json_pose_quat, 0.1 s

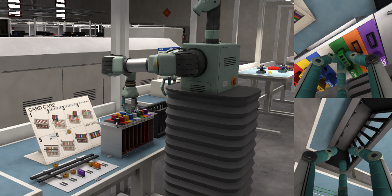R 463 -390 251, 1 1 -100, 100 -1 1, 30, tips 0 -23 147, 20 12 146, -20 11 147. L 495 -21 193, 1 -4 -100, -1 -100 4, 7, tips 0 14 145, 4 -9 142, -5 -9 143. Base. Camera -562 1376 627, 55 -81 -20, -83 -56 2
{"right": {"position": [0.463, -0.390, 0.251], "rotation": [0.001, 0.710, 0.704, 0.006], "gripper": 0.030, "thumb": [0.000, -0.023, 0.147], "index": [0.020, 0.012, 0.146], "middle": [-0.020, 0.011, 0.147]}, "left": {"position": [0.495, -0.021, 0.193], "rotation": [0.018, 1.000, -0.004, 0.005], "gripper": 0.007, "thumb": [0.000, 0.014, 0.145], "index": [0.004, -0.009, 0.142], "middle": [-0.005, -0.009, 0.143]}, "base": [0.000, 0.000, 0.000]}

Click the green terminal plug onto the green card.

{"right": {"position": [0.466, -0.390, 0.250], "rotation": [0.000, 0.710, 0.704, 0.005], "index": [0.019, 0.012, 0.146]}, "left": {"position": [0.495, -0.020, 0.173], "rotation": [0.015, 1.000, -0.004, -0.001], "gripper": 0.049, "thumb": [0.000, -0.025, 0.113], "index": [-0.031, 0.019, 0.095], "middle": [0.032, 0.019, 0.094]}}
